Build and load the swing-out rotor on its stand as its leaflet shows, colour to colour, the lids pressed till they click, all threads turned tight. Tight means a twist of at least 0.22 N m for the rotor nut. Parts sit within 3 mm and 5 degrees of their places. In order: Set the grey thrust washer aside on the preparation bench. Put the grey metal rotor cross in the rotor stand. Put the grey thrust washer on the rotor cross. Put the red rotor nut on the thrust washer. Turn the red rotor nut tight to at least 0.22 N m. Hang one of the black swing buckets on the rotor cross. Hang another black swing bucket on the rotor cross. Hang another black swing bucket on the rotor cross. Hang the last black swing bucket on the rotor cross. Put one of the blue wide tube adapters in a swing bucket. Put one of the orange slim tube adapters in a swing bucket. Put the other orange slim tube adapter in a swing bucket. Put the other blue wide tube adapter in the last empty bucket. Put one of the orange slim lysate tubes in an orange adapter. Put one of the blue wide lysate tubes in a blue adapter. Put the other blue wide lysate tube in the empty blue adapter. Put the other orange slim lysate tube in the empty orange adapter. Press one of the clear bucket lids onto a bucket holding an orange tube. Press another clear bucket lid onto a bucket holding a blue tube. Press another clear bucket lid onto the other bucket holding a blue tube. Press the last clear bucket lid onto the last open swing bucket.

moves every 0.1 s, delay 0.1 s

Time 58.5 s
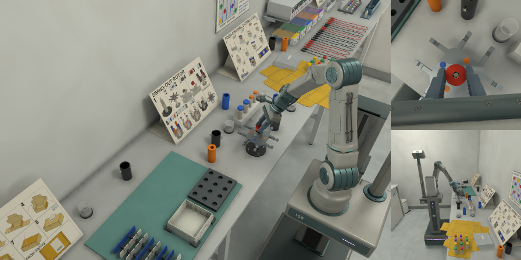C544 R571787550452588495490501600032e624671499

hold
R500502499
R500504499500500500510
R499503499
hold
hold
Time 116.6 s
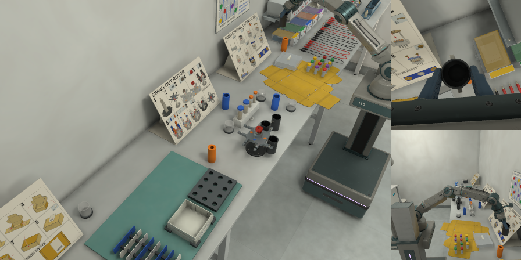C544 R637757790470588536577500564046e694706690

B508500499
B522500499
B539500498
B551500498
B558500498
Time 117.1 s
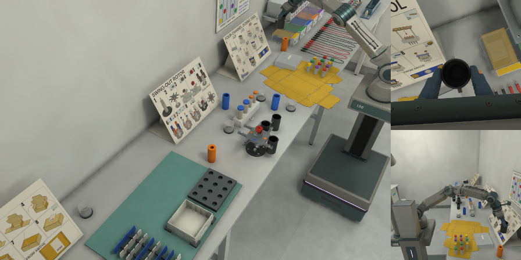C544 R631757782470588536577500564046e689706684

B559500498
B555500498
B546500498
B532500498
B515500499
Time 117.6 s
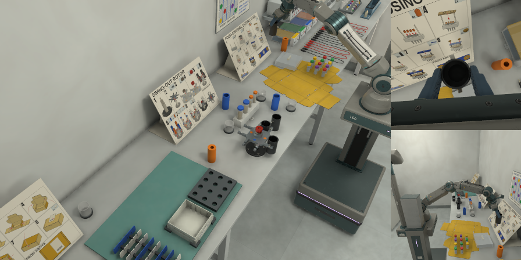C544 R616757759471588536577499563046e673706661

hold
hold
hold
hold
hold
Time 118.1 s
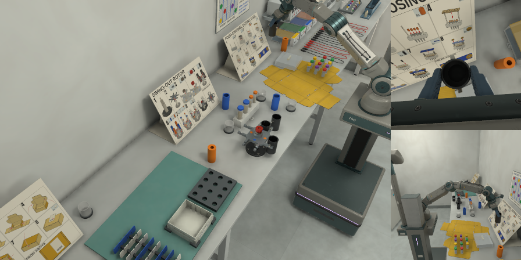C544 R615757759471588536578500563046e671706658

hold
R496497486500498500500
R490494471500496500500
R484494451500492500500
R480499440500489500500
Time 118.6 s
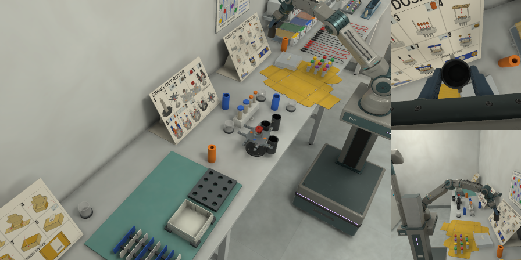C544 R614756753470588536576500565046e671702653

R478503433500487500500
R478504431500486500500
R478505432499485500500
R478506433499483500500
R478506433500482500500e509484471
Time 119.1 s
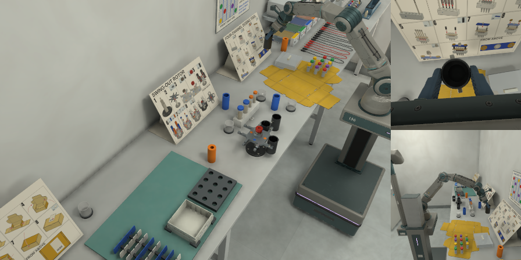C544 R602758716461588527556500583046e674687632

R477505431500481500500
R477505431500481500500
R478506432499480500500
R478506432499480500500
R478506431500479500500
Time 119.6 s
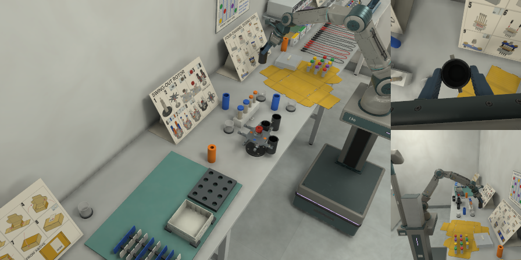C544 R591761680454588512525500597046e679680619

R478506429500479500500
R478506430500479500500
R479505431499479500500
R479505431499479500500
R479506431500479500500
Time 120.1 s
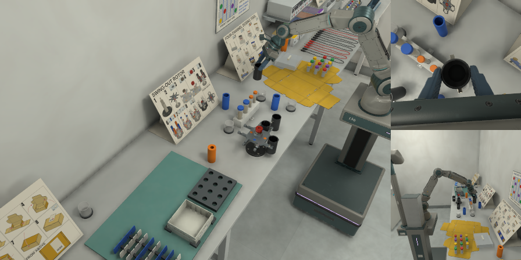C544 R580764644453588494487500599046e680678612

R479506431500479500500
R479506431500480500500
R480505432499481500500e485511483
R480506431499482500500
R480506431500483501500
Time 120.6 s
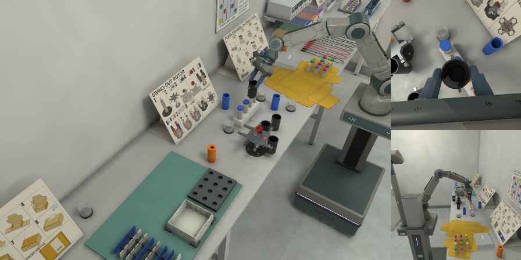C544 R569767608459588477453501588046e674682605

R480506431500484501500
R480506432499485500500
R480509433499487500500
R481511436500488500500
R486512450500491501500
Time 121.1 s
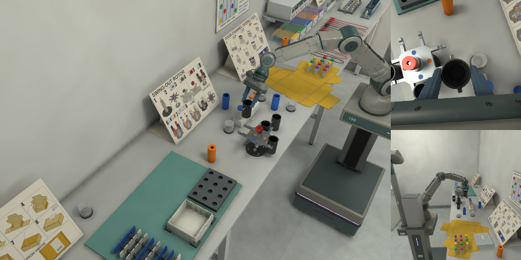C544 R559772573466588467431501572046e664692595

R490511467500495501500
R496507485
R498502496
hold
hold
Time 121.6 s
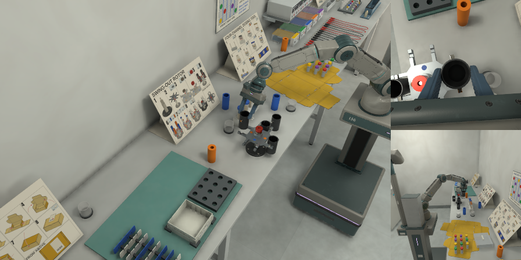C544 R556775561468588465426500568046e659700589

hold
hold
R501499499
R500499499
hold
hold
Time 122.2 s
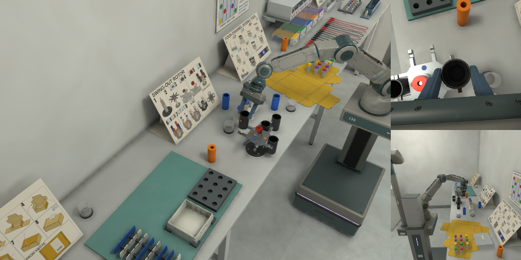C544 R556775561468588465426500568046e659700589

hold
R503503500
R506507500
R506510500500501499500
R504512500
R501518500
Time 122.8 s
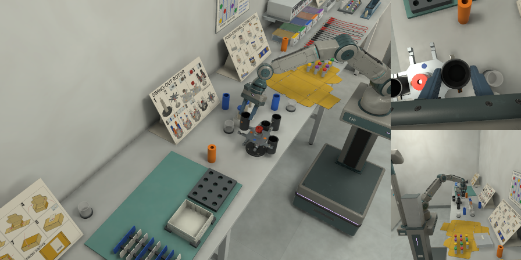C544 R557778561468588465427501568046e659699589

R501524500
R501527500
R500526500
R500521501
R500516501
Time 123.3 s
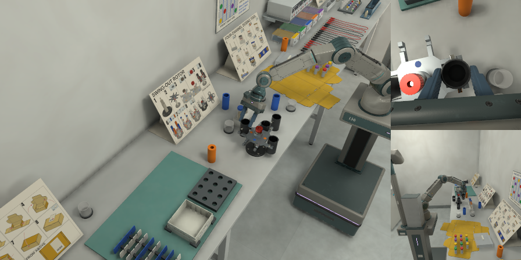C544 R558790561468588465427501568046e657703589

R500510501
R501508500
R500505500
R501504500
hold
